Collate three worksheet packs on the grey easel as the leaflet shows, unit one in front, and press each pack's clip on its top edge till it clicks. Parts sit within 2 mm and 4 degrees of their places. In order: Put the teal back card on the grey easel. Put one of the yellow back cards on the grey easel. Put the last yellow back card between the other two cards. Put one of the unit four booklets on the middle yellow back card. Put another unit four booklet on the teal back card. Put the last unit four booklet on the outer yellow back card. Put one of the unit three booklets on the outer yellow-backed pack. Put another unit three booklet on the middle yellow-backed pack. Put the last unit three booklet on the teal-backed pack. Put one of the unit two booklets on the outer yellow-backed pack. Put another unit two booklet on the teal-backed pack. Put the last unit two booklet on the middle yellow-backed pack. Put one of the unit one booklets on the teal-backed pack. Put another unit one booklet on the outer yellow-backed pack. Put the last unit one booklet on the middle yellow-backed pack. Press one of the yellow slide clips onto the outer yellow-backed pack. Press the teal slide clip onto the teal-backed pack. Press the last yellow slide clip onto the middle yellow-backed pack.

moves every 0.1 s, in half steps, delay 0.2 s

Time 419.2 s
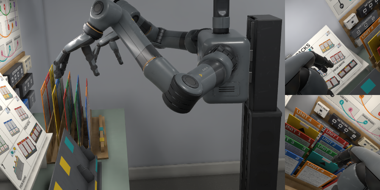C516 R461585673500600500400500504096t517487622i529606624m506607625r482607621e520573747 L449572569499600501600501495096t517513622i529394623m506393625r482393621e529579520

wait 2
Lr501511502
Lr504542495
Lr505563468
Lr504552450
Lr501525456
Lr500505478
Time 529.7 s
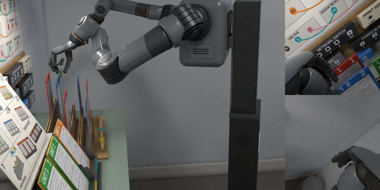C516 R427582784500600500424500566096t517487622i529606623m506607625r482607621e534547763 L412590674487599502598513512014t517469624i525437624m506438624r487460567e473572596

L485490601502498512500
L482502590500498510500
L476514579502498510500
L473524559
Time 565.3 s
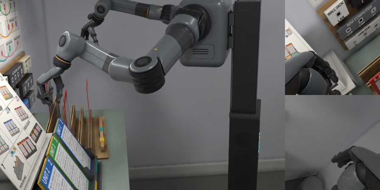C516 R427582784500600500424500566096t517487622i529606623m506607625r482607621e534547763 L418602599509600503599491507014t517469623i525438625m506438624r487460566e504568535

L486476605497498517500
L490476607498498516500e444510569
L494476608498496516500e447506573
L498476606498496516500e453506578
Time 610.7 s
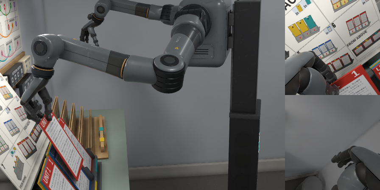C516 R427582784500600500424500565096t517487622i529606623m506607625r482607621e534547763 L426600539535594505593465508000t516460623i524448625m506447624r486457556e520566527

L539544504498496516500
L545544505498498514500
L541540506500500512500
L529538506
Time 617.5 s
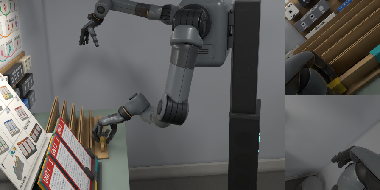C516 R427582784500600500424500565096t517487622i529606623m506607625r482607621e534547763 L454663645473596496595528513022t517471624i525434625m506433625r487460566e525607568

Lt500496500
Lt500496500i500499500
Lt500496500
Lt500495498i500503499m500503499
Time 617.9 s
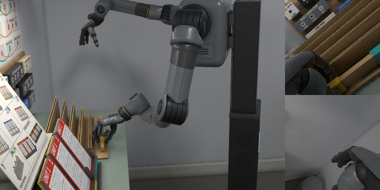C516 R427582784500600500424500565096t517487622i529606623m506607625r482607621e534547763 L454663645473596496595528513019t517467624i525432625m506432625r487460566e525607568

Lt502483494i499510498m500509497r500500498
Lt504472487i499516495m500515494r500500497
Lt504468485i499518495m500517493
Li499517494r500500497
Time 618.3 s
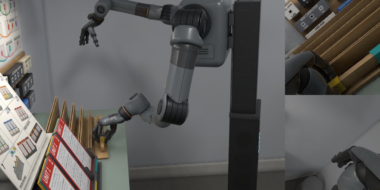C516 R427582784500600500424500565096t517487622i529606623m506607625r482607621e534547763 L454663645473596496595528513014t517464623i525434624m506434624r487460565e525607568

Lr500500497
hold
Lt505469484r500500497
L502492500
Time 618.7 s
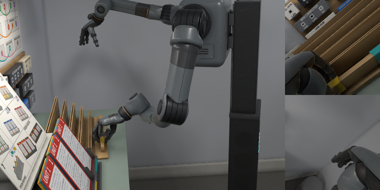C516 R427582784500600500424500565096t517487622i529606623m506607625r482607621e534547763 L454663645473596496595528513013t516464623i525434624m506434624r487460562e525607568

L502484500500500498500
L500470498t505469485r500499498e493496493
L497454496501500496500e492494489
L496438486501500492500e495492483
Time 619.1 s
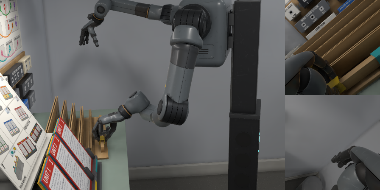C516 R427582784500600499424500565096t517487622i529606623m506607625r482607621e534547763 L454661645474596496595527513013t517464623i525434624m506434624r487460559e525607567

L492428473500500488500r500499499e496488474
L487426453502500484500e496482462
L484426434503500479500
L482432420501498480500
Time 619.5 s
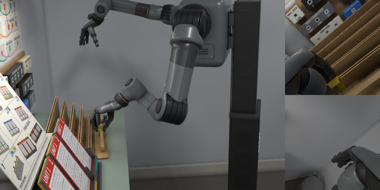C516 R427582785500600499424500565096t517487622i529606623m506607625r482607621e534547763 L453645639482598498597518513013t516464623i525434624m506434624r487458557e523604561

L479438416501498480500
L479440414501500480500
L479440414501500480500e498462450
L479440414501500480500
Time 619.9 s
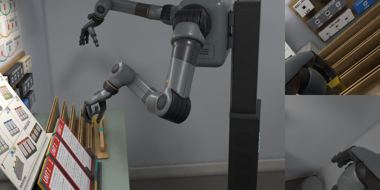C516 R427582784500600499424500565096t517487622i529606623m506607625r482607621e534547763 L450632623496600499599504514013t516464623i525434624m506434624r487458557e524599552

L478444412501500480500
L478444412501500482500
L480444412501500482500
L480446410502500484500
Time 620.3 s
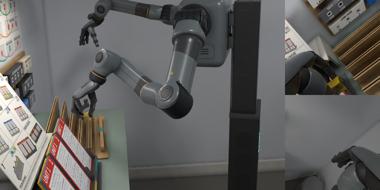C516 R427582784500600499424500565096t517487622i529606623m506607625r482607621e534547763 L445618602513599501598487513013t516464623i525434624m506434624r487458557e525589540

L478450408500500486500
L478452408500500486500
L480454408500500488500
L479458404500500490500
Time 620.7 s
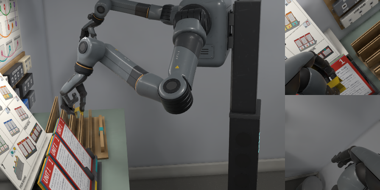C516 R427582784500600499424500565096t517487622i529606623m506607625r482607621e534547763 L442608584523597502596477512013t516464623i525434624m506434624r487458557e525585536

L479462402500500490500
L478468400499500492500
L478476398499500494500
L478486398
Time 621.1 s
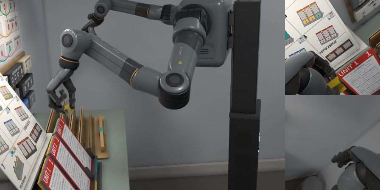C516 R427582784500600499424500565096t517487622i529606623m506607625r482607621e534547763 L438599563531595503594469511013t516464623i525434624m506434624r487458557e524580533

L478492396500500498500
L480502398500500498500
L480508398
L480516398
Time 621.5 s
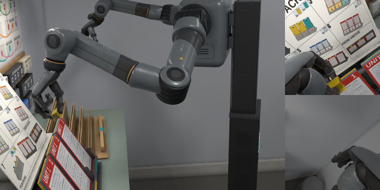C516 R427582784500600499424500565096t517487622i529606623m506607625r482607621e534547763 L432596537534594504593466511013t516464623i525434624m506434624r487458557e522574530

L482522398
L482530400
L485536405498500502500
L493540416497500505500
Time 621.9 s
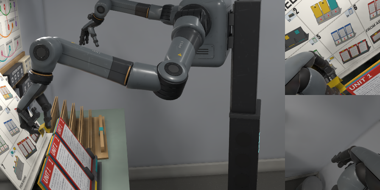C516 R427582784500600499424500565096t517487622i529606623m506607625r482607621e534547763 L428601515534594505593465511013t516464623i525434624m506434624r487458557e519571529

L503544431
L510544450
L513540466498500502500
L511528480t506469485r500499499
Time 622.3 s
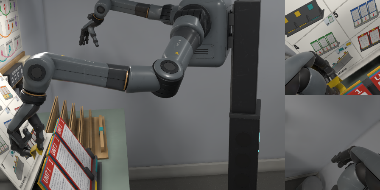C516 R427582784500600500424500565096t517487622i529606623m506607625r482607621e534547763 L428611499533594504594467511013t516464623i525434624m506434624r487458557e518570529

L509516491
L503506495
hold
hold
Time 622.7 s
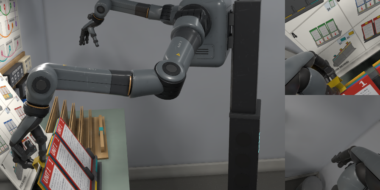C516 R427582784500600500424500565096t517487622i529606623m506607625r482607621e534547763 L430615496532595504594468511013t517464623i525434624m506434624r486457556e519571529

hold
L506504501500504500500
L512510500502504502500
L514516502502502502500
L514520502
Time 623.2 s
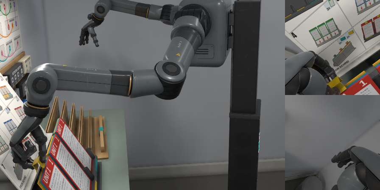C516 R427582784500600500424500565096t517487622i529606623m506607625r482607621e534547763 L430615496532595503594468510013t517464623i525434624m506434624r486457556e519571529

L512520502
L508514501
L504508501
hold
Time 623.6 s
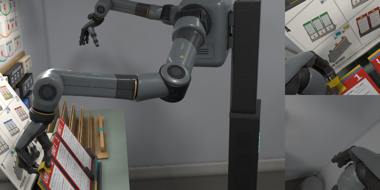C516 R427582784500600500424500565096t517487622i529606623m506607625r482607621e534547763 L433620497531595504595469509013t517464623i525434624m506434624r486457556e523574530

hold
hold
L502500498
L504502497
L506508499
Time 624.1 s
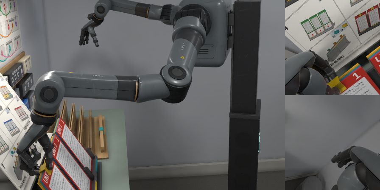C516 R427582784500600500424500565096t517487622i529606623m506607625r482607621e534547763 L434620497531595504595469509013t517464623i525434624m506434624r486457556e523574530

L508512501
L510516500
L512522502502500498500
R499500496 L516528500
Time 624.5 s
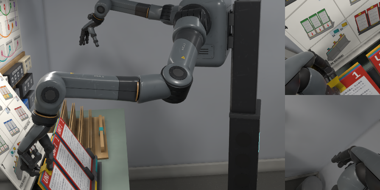C516 R427582785500600499424500566096t517487622i529606623m506607625r482607621e534547763 L434621497530595503595469509013t517464623i525434624m506434624r486457556e524575530

L516530500t504469484i499516495
R499498496 L516530500
L516528500
R497496494 L512522498
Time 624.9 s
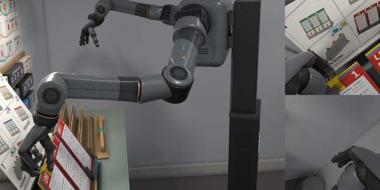C516 R427583785500600499424500566096t517487622i529606623m506607625r482607621e534547763 L435621497530595503595470509013t516462622i525433624m506433624r486457556e525575530

L506516497
L504510497
L504508497
R502498498 L504508497
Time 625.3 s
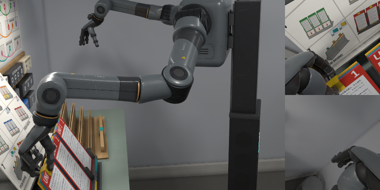C516 R427582784500600499424500565096t517487622i529606623m506607625r482607621e534547763 L435621497531595504595469509013t516462622i525433624m506433624r486457556e524575530

L504508497
R502498500 L502508500
hold
L500502498500500500500
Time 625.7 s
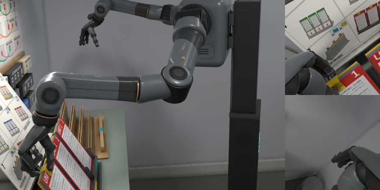C516 R427582784500600499424500565096t517487622i529606623m506607625r482607621e534547763 L435621497531595504595469509013t516462622i525433624m506433624r486457556e524575530

hold
hold
R500500500
L500500500
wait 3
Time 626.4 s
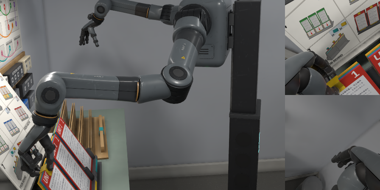C516 R427582784500600499424500565096t517487622i529606623m506607625r482607621e534547763 L435621497531595504594468509013t516462622i525433624m506433624r486457556e524575530

Lt504472486i499517495m500516494
Lt502486495i499508498m500508498
Lt500501500i500499500m500501500
Lm500499500
Lt500501500i500498500m500498500
Lt500501500i500498500m500498500
Lt500502500i500497500m500497500
Lt500503500i500497500m500497500
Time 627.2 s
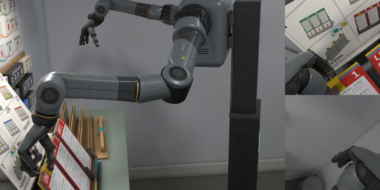C516 R427582784500600500424500565096t517487622i529606623m506607625r482607621e534547763 L434621497531595504594468509019t516465622i526430624m506430625r486457556e524575530

Li500499500m500499500
Lt500507500i500501500m500501500r500502504
Lt500508501i500502500m500502500r500503506
L498498498i500502500r500502507
L496494499r500501506
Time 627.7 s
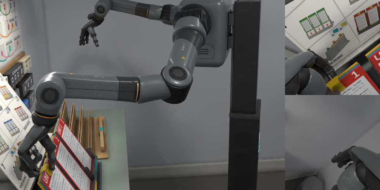C516 R427582784500600500424500565096t517487622i529606623m506607625r482607621e534547763 L434621497531595504594468509025t516470623i526429624m506429625r487458558e524575530

L491484497t500502500r500500504
L487474496r500500503
L480464499
L474454504
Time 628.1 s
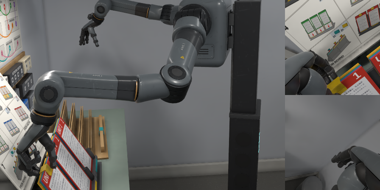C516 R427582784500600500424500565096t517487622i529606623m506607625r482607621e534547763 L433619496531595504594468509029t516476623i526430624m506430625r487460565e522573529

L479458519500500502500
L488470538501500504500
L496484563499500506500
L503492585499500506500
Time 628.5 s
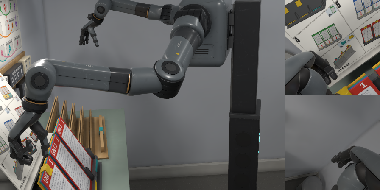C516 R427582784500600500424500565096t517487622i529606623m506607625r482607621e534547763 L428610499530595504595469508030t516476623i526430624m506430625r487460566e519571529

L507498600499500508500
L506498606500500510500
L507498608502500510500
L506498606501500508500
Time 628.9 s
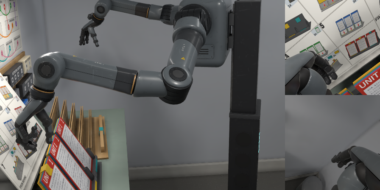C516 R427582784500600500424500565096t517487622i529606623m506607625r482607621e534547763 L429608518525597502596475509030t516476623i526430624m506430625r487460566e527578531

L506498606501498508500
L506498606501498508500
L506498606499500508500
L506498606499500508500
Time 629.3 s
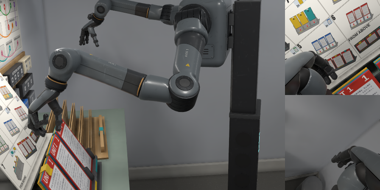C516 R427582784500600500424500566096t517487622i529606623m506607625r482607621e534547763 L430608542518598502598482510030t516476623i526430624m506430625r487460566e530584535

L508500606499500508500
L510504606500500510500e496514513
L512508605502500510500
L514512603501500508500
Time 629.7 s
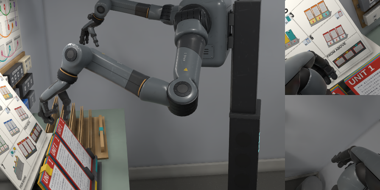C516 R427582784500600500424500565096t517487622i529606623m506607625r482607621e534547763 L431608562512599501599488511030t516476623i526430624m506430625r487460566e530587537

L516516603499500508500
L518520602499500508500
L520524600499500508500
L520526600499500508500
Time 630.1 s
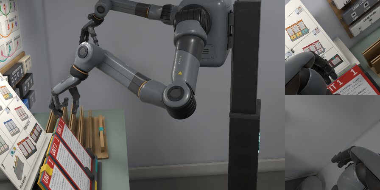C516 R427582784500600500424500565096t517487622i529606623m506607625r482607621e534547763 L434611588504600500599496512030t516476623i526430624m506430625r487460566e527593543

L521530598501500508500
L523534598501500508500
L525538597499500508500e486522541
L525538595499500508500e484522543
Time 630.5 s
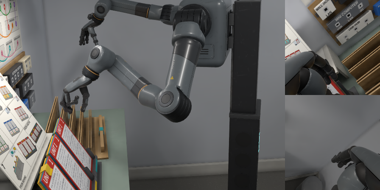C516 R427582784500600500424500566096t517487622i529606623m506607625r482607621e534547763 L437616607498600500599502512030t516476623i526430624m506430625r487460566e524597550

L525538593499500508500e487524549
L525538595499500508500e488524554
L525536597502500510500e489522558
L525536595502500510500e489520560
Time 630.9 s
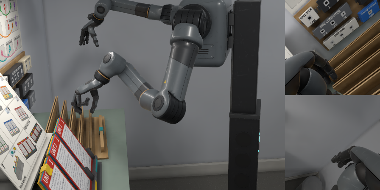C516 R427582784500600500424500565096t517487622i529606623m506607625r482607621e534547763 L443625631491600498599509513030t516476623i526430624m506430625r487460566e520604563

L525538595499500508500e490518564
L525538595499502508500e490514568
L523540594499500508500e492510566
L522544592501500508500e493506570
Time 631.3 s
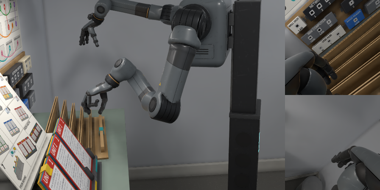C516 R427582784500600500424500565096t517487622i529606623m506607625r482607621e534547763 L448633653484599497598516513030t516476623i526430624m506430625r487460566e517607578

L516550578501500508500e495504559
L509560559500500510500
L502560540500500510500
L495552523501500508500
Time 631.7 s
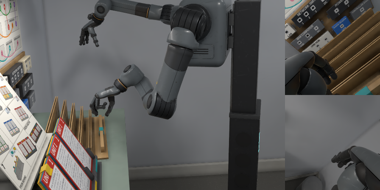C516 R427582785500600500424500566096t517487622i529606623m506607625r482607621e534547763 L452644672478598497597522513030t516476623i526430624m506430625r487460566e516608592

L496540511501500504500
L497526505
L498512502500500502500
L500504500
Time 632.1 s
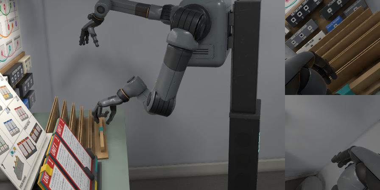C516 R427582784500600500424500565096t517487622i529606623m506607625r482607621e534547763 L451654677473596496595527513030t516476623i526430624m506430625r487460566e516608596

hold
hold
hold
L498506498
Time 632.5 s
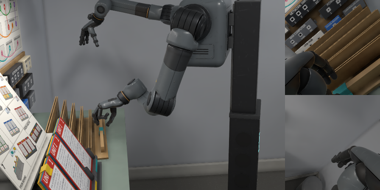C516 R427582784500600499424500565096t517487622i529606623m506607625r482607621e534547763 L451655677472596496595528513030t516476623i526430624m506430625r487460566e516608596

L496514499
L496524499
L496532499
L498528500
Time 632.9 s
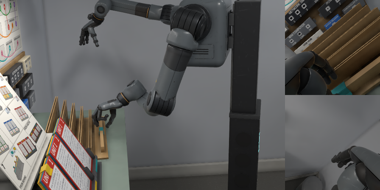C516 R427582784500600499424500565096t517487622i529606623m506607625r482607621e534547763 L450659677473596496595528513030t516476623i526430624m506430625r487460566e516608596

L500518500
hold
hold
hold
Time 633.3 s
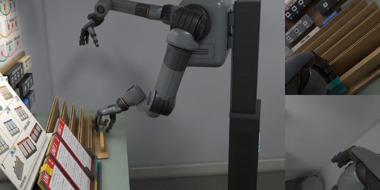C516 R427582784500600500424500565096t517487622i529606623m506607625r482607621e534547763 L450663676472596496595528513030t516476623i526430624m506430625r487460566e516608597

hold
Lt501496500i500504500m500505500
hold
Li500504500m500505500
Lt500497500i500499500m500500499
Lt500497500i500499500
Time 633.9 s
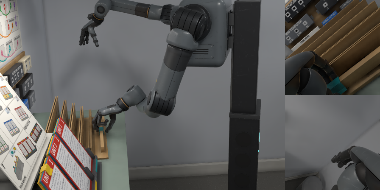C516 R427582784500600499424500565096t517487622i529606623m506607625r482607621e534547763 L450663676472596496595528513024t517473623i525433625m506433625r487460566e516608597

Lm500499500
Lt500497500
Lt500497500
hold
Lt500497501
